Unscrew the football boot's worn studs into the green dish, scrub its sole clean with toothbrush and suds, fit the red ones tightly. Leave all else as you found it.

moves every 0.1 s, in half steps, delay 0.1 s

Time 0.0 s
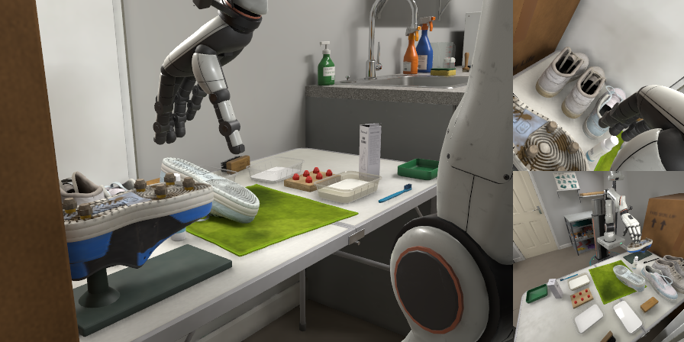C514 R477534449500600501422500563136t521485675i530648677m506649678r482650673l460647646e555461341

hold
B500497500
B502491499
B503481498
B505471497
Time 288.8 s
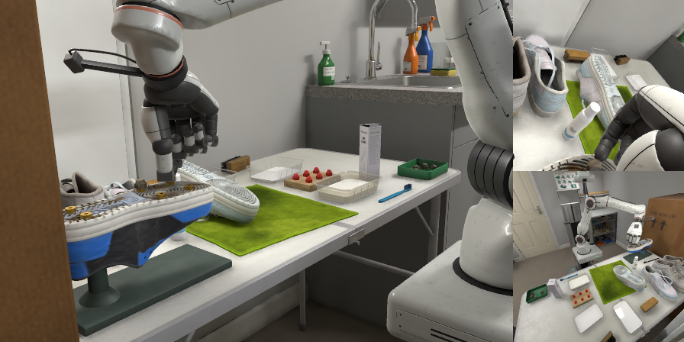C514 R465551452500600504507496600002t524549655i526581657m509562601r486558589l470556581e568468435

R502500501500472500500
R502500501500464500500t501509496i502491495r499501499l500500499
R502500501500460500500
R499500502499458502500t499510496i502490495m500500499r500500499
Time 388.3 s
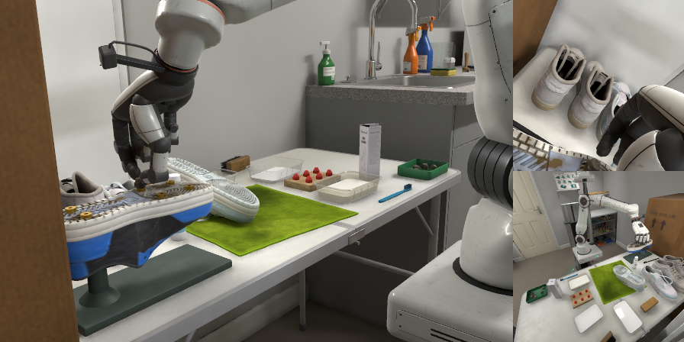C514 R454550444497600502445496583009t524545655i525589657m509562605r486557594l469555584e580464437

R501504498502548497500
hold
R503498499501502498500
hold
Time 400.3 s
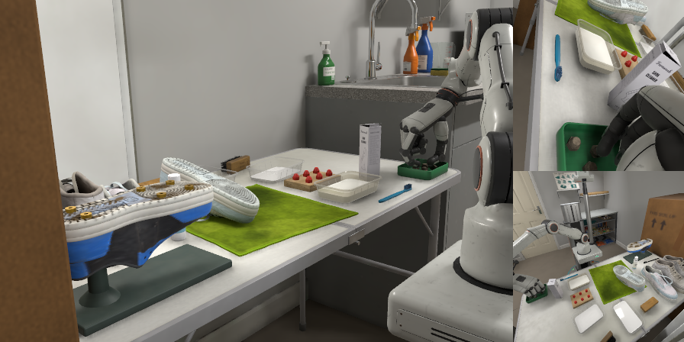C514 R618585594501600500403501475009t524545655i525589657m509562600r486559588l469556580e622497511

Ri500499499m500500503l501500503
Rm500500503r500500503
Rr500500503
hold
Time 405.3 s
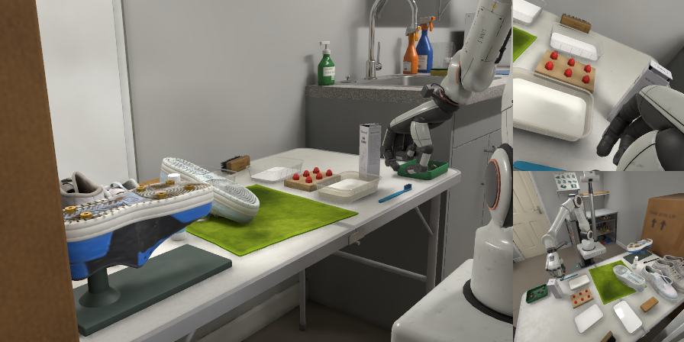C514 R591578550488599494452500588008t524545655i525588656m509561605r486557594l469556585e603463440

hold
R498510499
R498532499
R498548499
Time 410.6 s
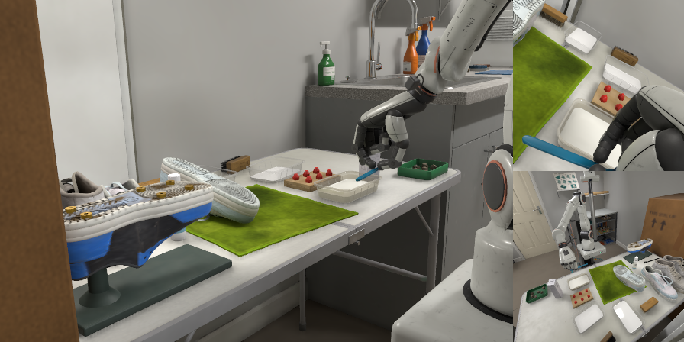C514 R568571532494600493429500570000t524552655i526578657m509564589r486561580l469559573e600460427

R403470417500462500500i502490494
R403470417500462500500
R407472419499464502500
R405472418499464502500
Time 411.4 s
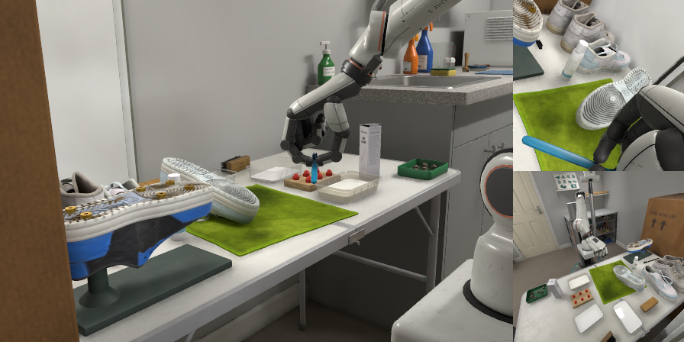C514 R527559497500600495403501523000t524553655i526578657m509564589r486561580l469559573e603461411

R407472419499464502500
R408472417501464503500
R405472418500464504500
R403470417500464504500
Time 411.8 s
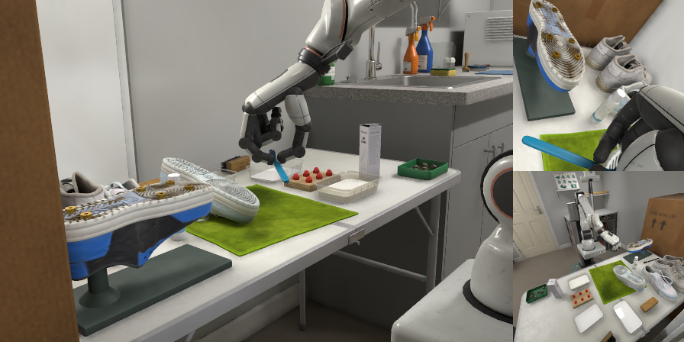C514 R507553480502600497400502496000t524553655i526578657m509564589r486561580l469559573e604460413

R405470418500464504500
R408470417500464504500
R406472416500464504500
R407472419500464504500
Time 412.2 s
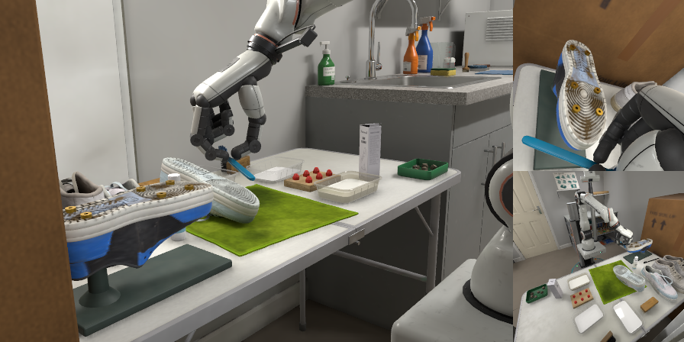C514 R486547462502600499405502469000t524553655i526578657m509564589r486561580l469559573e598460420

R407472419500464504500
R417474425500468504500
R429478435500474504500
R459486463498484503500
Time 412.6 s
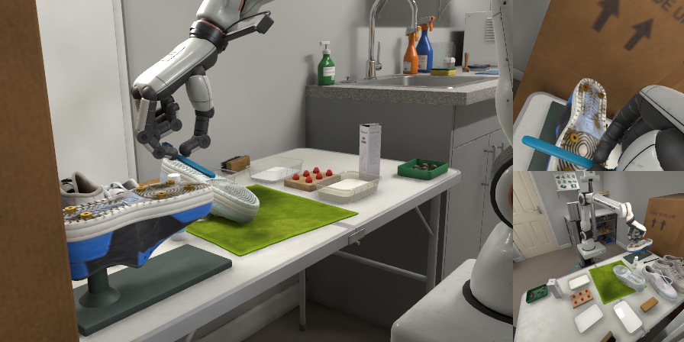C514 R467541446501600502416502446000t524553655i526578657m509564589r486561580l469559573e586461426

hold
R500496500
Rt502510495i502491495
R502502501t501506497i501495497m500501499r500501498l500501499
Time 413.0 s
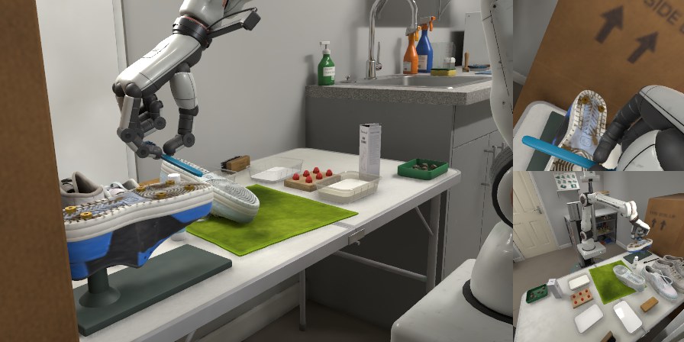C514 R463540443501600501419501442000t524553655i526578657m509564589r486561580l469559573e581462427

R504518498499494502500r500501499
R503532495499488502500
R502536497500490500500
R503530499i501494497
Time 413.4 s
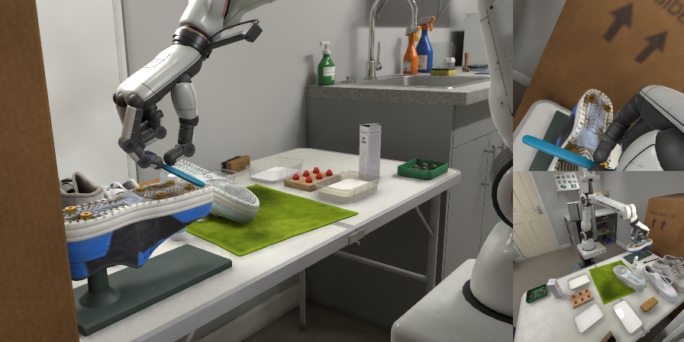C514 R463545442500600500422500438000t524553655i526578657m509565588r486562579l468560572e580463427

R503524499l501499501
R502522501
R502522501
R502518501
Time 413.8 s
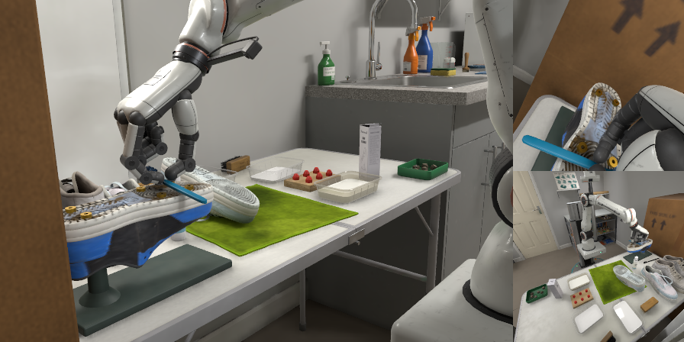C514 R463551442500600501422501437000t524553655i526578657m509565588r486562579l469559572e578463428

R503510499
hold
Ri501495497
hold
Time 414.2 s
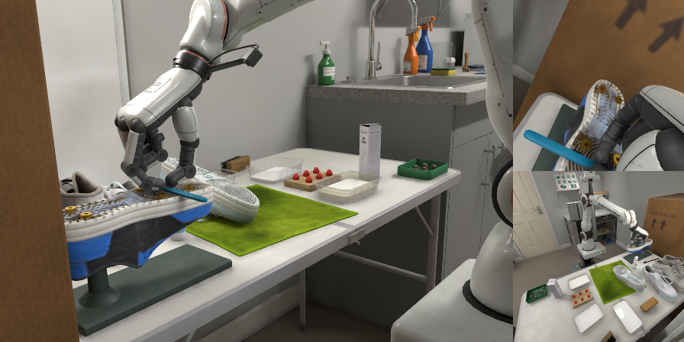C514 R463553442500600500422500437000t524553655i526578657m509565588r486562579l469559572e578463428

Rt501504498i501496498
Rt500501499i500499499
Rt500499500i500501500
Ri500502500
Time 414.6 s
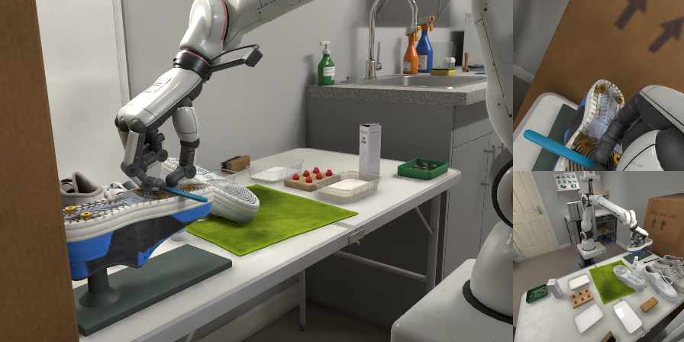C514 R463553442500600501422500437000t524552655i526578657m509565588r486562579l469559572e578463428

Rt500498500i500503500
Rt500494500i499507500m500498505r500499502l500499502
Rt500491500i498510500m500497510r500497508l501497508
Rt500494500i499508500m500497511r500498505l501498505
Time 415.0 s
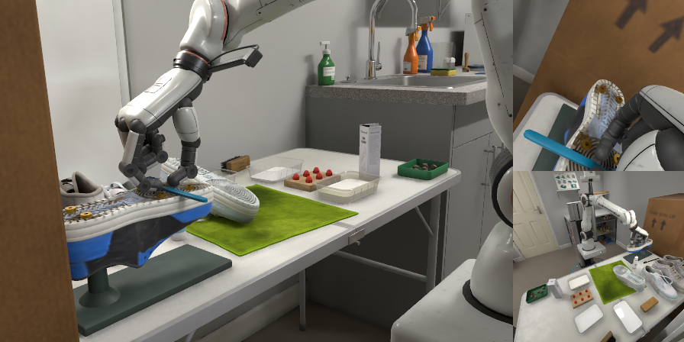C514 R463553442500600501422500437004t524548655i526584657m509563592r486561581l469558574e578463428

Rm499500509r500498508l502497505
Rm499501506r500498507l501498504
Rm500500503r500499507
Rm500500503r500500503l500500502
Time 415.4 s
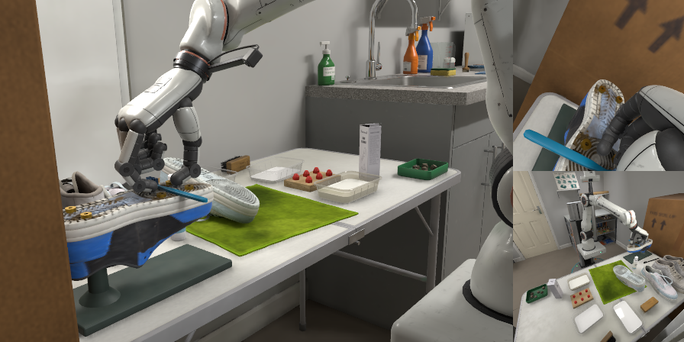C514 R463553442500600501422500437011t524543655i525590657m509562603r486557591l470554581e578463428

Rl500501502
Rr500500501
Rl500501502
hold
R502494501
R503472499500508500500l501500500
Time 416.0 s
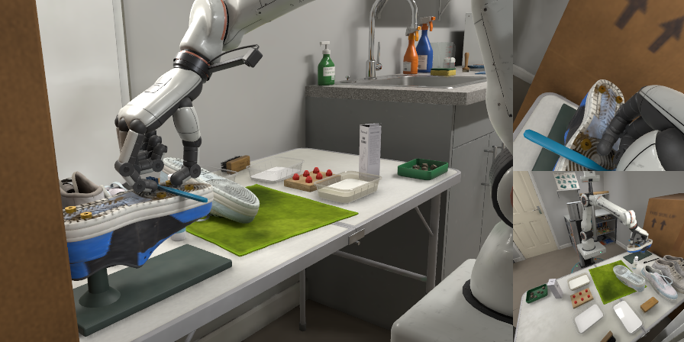C514 R463553442500600501422500437011t524544655i525590657m509562605r486557594l469556585e578463428

R506450499500520500500
R508456495502540501500
R510480495502554501500
R511492493500558500500
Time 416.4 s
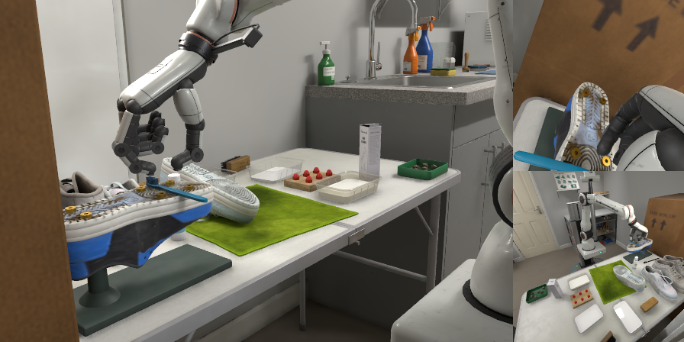C514 R464546441500600501411501455011t524544655i525590657m509562605r486557594l470556585e584462425

R510494495502556501500
R509496494502550501500
R509498494502548501500
R509498496502544501500
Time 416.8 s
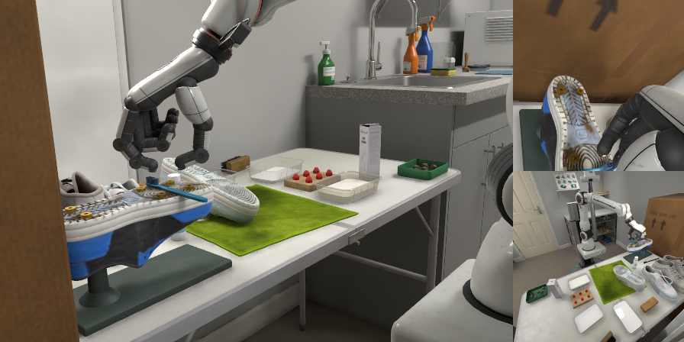C514 R465545440500600500400500495011t524544655i525590657m509562605r486557594l470556585e595460421

R508496495502540501500
R508498495503540499500
R508498495503542499500
R509500496503546499500
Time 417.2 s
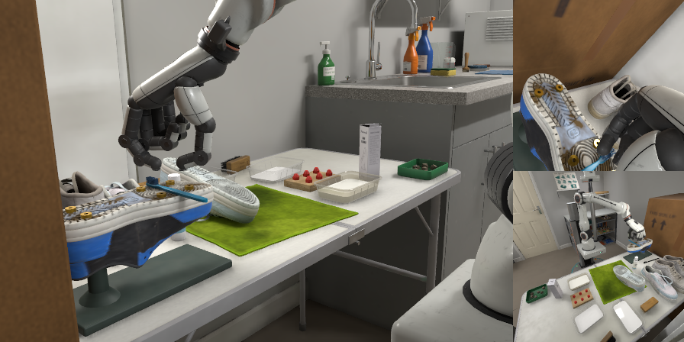C514 R467544439500600500404500526011t524544655i525590657m509562605r486557594l470556585e600460419

R510498495503550499500
R509498494503556499500
R509496494501562498500
R511498493501576498500
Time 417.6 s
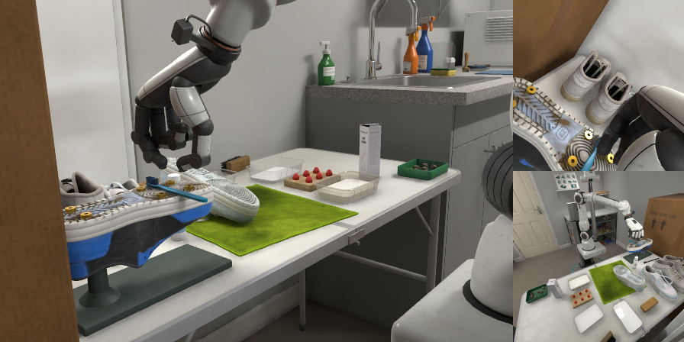C514 R469544437499600500426500567011t524544655i525590657m509562605r486557594l470556585e599460419

R514498492503588499500
R514498492504594498500
R515496491502596497500
R515498491500596496500
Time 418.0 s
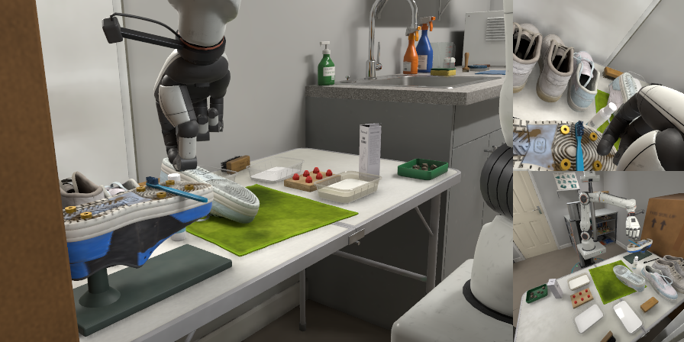C514 R471543436498600501485499599011t524544655i525590657m509562605r486557594l470556585e584462417

R516500489498598496500
R515500491498594496500
R514500492499588494500
R510502492499564494500
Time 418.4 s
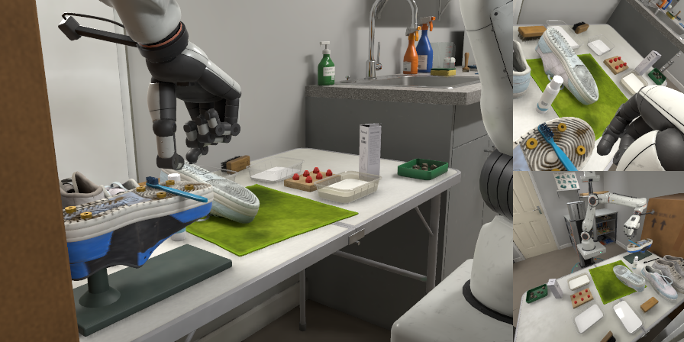C514 R474542434498600501546500589011t524544655i525590657m509562605r486557594l470556585e569466415

R506504494499528497500
R503502499499506497500
R503500499
hold
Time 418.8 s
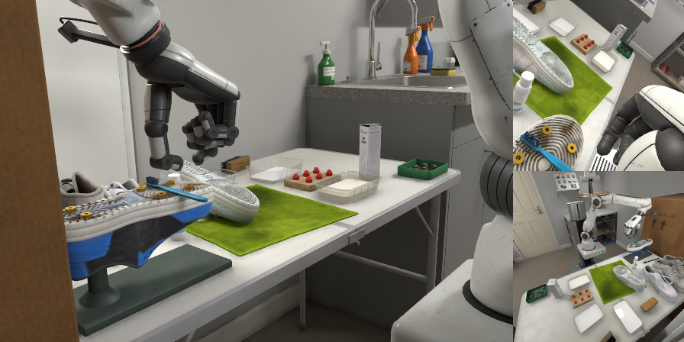C514 R475543433500600501563499577011t524544655i525590657m509562605r486557594l470556585e560469415

hold
hold
R503498502
R505498503
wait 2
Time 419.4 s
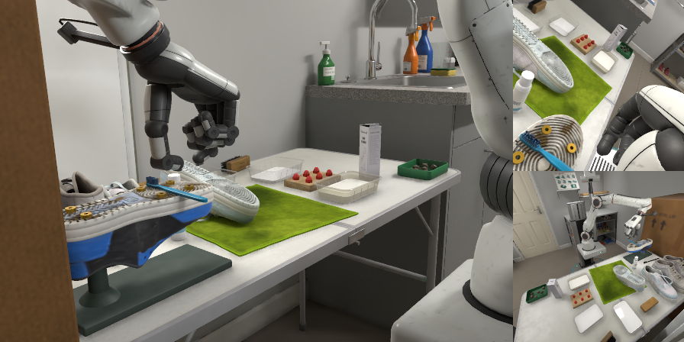C514 R475543433500600501563499577011t524544655i525590657m509562605r486557594l470556585e561469415

R503500499
R500516496500506500500
R500532493500512500500
R499540494500510500500
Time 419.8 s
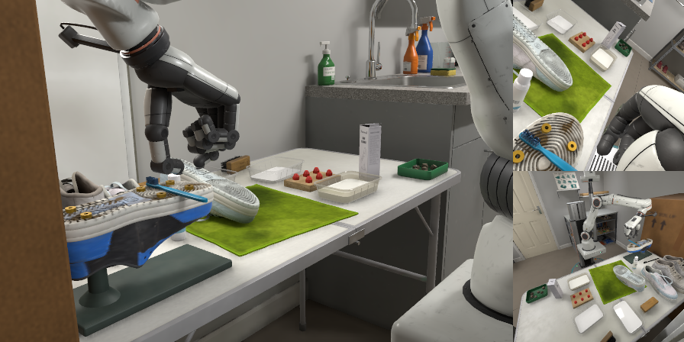C514 R475545433500600501566499575011t524544655i525590657m509562605r486557594l470556585e560469415

R499536497500506500500
R501530498
R502522501
hold
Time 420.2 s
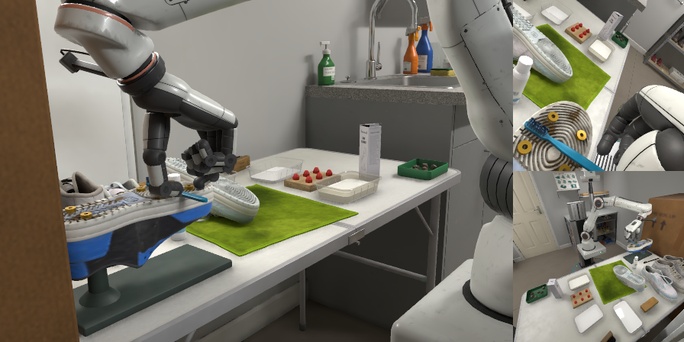C514 R475553432500600501569499573011t524544655i525590657m509562605r486557594l470556585e557471414

R502500501
hold
hold
Rt500503500i500497500
Rt500505500i500495500
